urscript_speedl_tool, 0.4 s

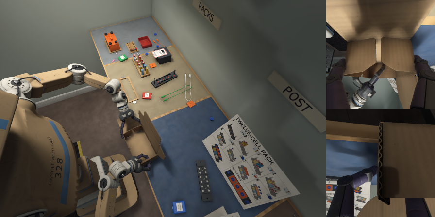R -53 987 215, 57 74 36, -51 -2 86, 2, tips 0 -11 143, 0 8 141. L -158 969 393, 34 70 -63, 88 0 47, 126, tips 0 70 147, 0 -75 146. Base. Camera 1869, 3 86 50, 100 -3 0

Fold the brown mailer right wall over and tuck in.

speedl(in_tool([0.004, -0.001, 0.005, 0.03, 0.02, 0.00]), a=5) # right
rq_move(255) # right
set_thumb([0.000, 0.000, 0.000]) # right
set_index([0.000, 0.000, 0.000]) # right
speedl(in_tool([0.000, 0.000, 0.000, 0.00, 0.00, 0.00]), a=5) # left
rq_move(26) # left
set_thumb([0.000, 0.000, 0.000]) # left
set_index([0.000, 0.000, 0.000]) # left
set_base([0.000, 0.000, 0.000])
